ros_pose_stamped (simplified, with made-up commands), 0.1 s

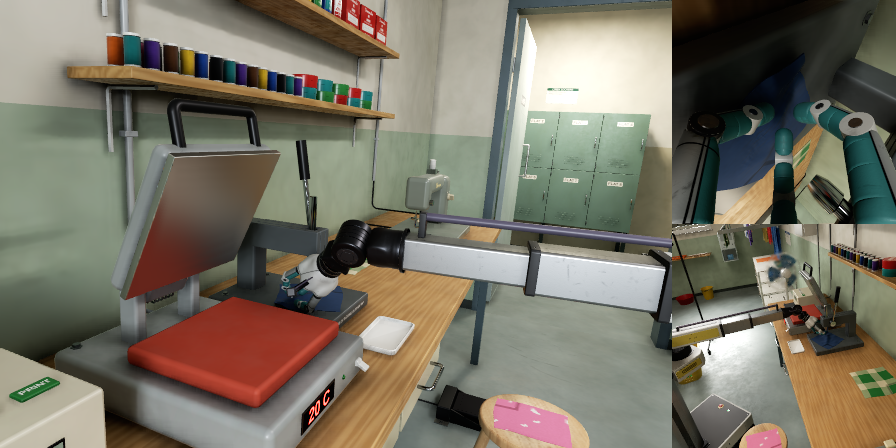R 727 -676 61, 23 -71 -66, 2 -68 73, 20, tips 0 -19 146, 16 9 146, -15 8 146. Camera 1003 279 435, -35 -92 -20, -94 34 5
pose: {position: {x: 0.7267, y: -0.6764, z: 0.0611}, orientation: {x: 0.911, y: 0.053, z: 0.101, w: 0.397}}
gripper: {position: 0.0202}
thumb: {thumb_x: 0.0000, thumb_y: -0.0186, thumb_z: 0.1460}
index: {index_x: 0.0159, index_y: 0.0093, index_z: 0.1461}
middle: {middle_x: -0.0149, middle_y: 0.0085, middle_z: 0.1461}

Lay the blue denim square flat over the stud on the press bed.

pose: {position: {x: 0.7267, y: -0.6763, z: 0.0579}, orientation: {x: 0.913, y: 0.053, z: 0.099, w: 0.392}}
gripper: {position: 0.0208}
thumb: {thumb_x: 0.0000, thumb_y: -0.0189, thumb_z: 0.1462}
index: {index_x: 0.0163, index_y: 0.0097, index_z: 0.1461}
middle: {middle_x: -0.0156, middle_y: 0.0087, middle_z: 0.1461}
